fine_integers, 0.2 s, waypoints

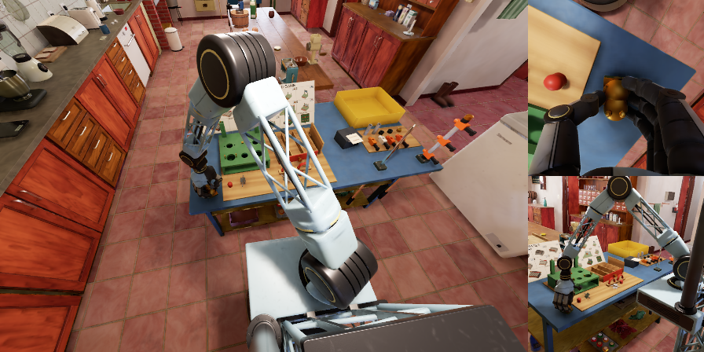R 536 410 37, 0 0 -100, -43 90 0, 36, tips 0 -29 175, 30 17 175, 0 30 179, -30 25 178. Base. Camera 12 194 860, 57 -8 -82, -14 -99 0
53635,40954,3697,6940,-30609,14,3595,0,-2914,17543,3034,1720,17547,0,3010,17867,-3034,2500,17809,0,0,0

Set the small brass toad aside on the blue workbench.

54162,38537,8662,6795,-30587,98,5268,0,-3766,17570,3034,3362,17758,0,3694,17868,-3034,3575,17807,-23,0,0
